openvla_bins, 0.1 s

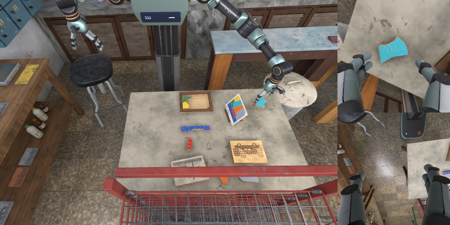R -425 -344 910, 5 56 83, 100 3 -8, 126, tips 0 -75 146, 12 74 147, -12 74 147. L 610 -102 1117, 3 55 84, -85 45 -27, 97, tips 0 58 146, 12 -56 147, -12 -56 147. Base. Camera 968, -5 -56 -83

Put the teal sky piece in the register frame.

128 128 128 128 128 128 255 128 128 128 128 128 128 128 128 128 129 129 130 128 127 125 197 128 128 128 128 128 128 128 128 128 128 128 128
